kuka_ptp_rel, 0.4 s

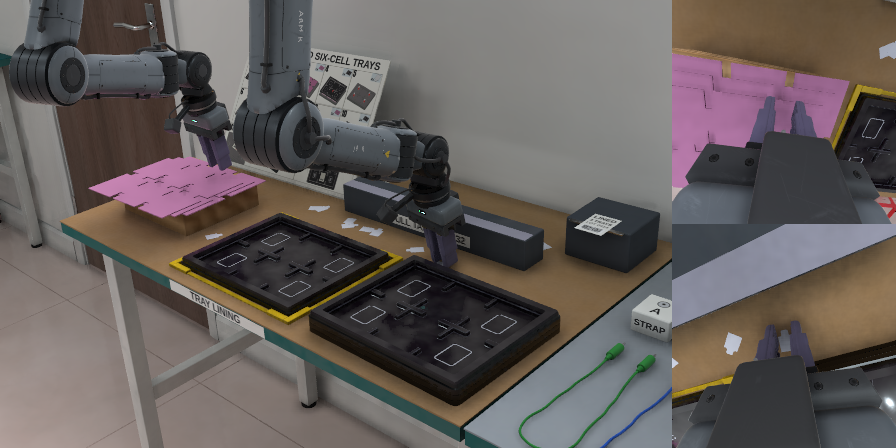R joints -17 2 -7 88 8 -60 10, 347 -227 15, 20 -4 -98, -17 -99 0, 19. L joints -31 -10 17 114 -12 -69 -8, 270 299 101, 21 0 -98, 0 -100 0, 24. Torso joints 652. Base. Camera -727 -1087 732, 62 66 -42, 70 -71 -7

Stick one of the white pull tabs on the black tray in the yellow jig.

R: PTP_REL {A1 -5.14, A2 1.77, A3 -3.84, A4 1.76, A5 5.36, A6 15.20, A7 0.05}
R: GRIP(18.1)
L: PTP_REL {A1 0.14, A2 0.03, A3 0.02, A4 -0.04, A5 0.00, A6 -0.06, A7 0.00}
